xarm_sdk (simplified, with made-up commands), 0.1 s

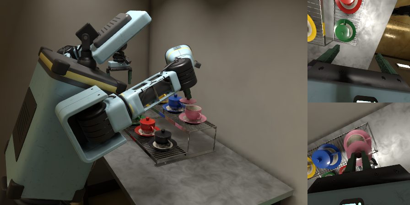R 595 25 285, 33 -8 -94, -21 -98 1, 18. L 379 374 286, 0 -1 -100, -100 2 0, 110. Base. Camera -167 -974 666, 47 82 -32, 87 -49 3
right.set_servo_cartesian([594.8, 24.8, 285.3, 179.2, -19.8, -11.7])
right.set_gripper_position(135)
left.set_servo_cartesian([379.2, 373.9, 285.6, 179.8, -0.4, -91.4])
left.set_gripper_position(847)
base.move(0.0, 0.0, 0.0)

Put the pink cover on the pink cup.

right.set_servo_cartesian([597.0, 26.5, 285.9, 179.4, -20.4, -11.1])
right.set_gripper_position(0)
left.set_servo_cartesian([378.9, 373.8, 285.3, 179.9, -0.4, -91.4])
base.move(-0.1, 0.1, 0.0)
